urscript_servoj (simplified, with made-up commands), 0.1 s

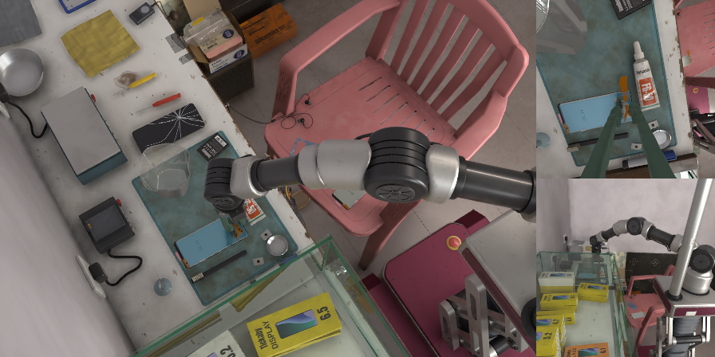R joints -49 72 4 52 -5 56 55, 483 537 952, 0 0 -100, -3 -100 0, 14. Torso joints 372. Camera 45 680 2442, 31 -16 -94, -52 -85 -2
servoj([-0.8534, 1.2577, 0.0676, 0.9044, -0.0920, 0.9760, 0.9559])
rq_move(218)
set_torso([0.372])

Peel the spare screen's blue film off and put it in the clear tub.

servoj([-0.8637, 1.2684, 0.0603, 0.8893, -0.0926, 0.9775, 0.9758])
